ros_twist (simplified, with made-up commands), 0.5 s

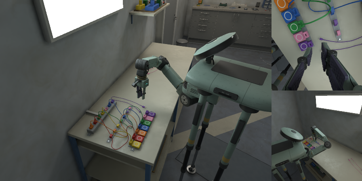R 487 239 1034, -1 1 -100, 100 -10 -1, 23. Base. Camera -147 1064 1810, 52 -63 -57, -77 -64 -1

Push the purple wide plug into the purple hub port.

twist: {linear: {x: 0.054, y: -0.087, z: -0.050}, angular: {x: 0.01, y: -0.01, z: 1.25}}
gripper: {position: 0.043}
cmd_vel: {linear: {x: 0.000, y: 0.000}, angular: {z: 0.000}}
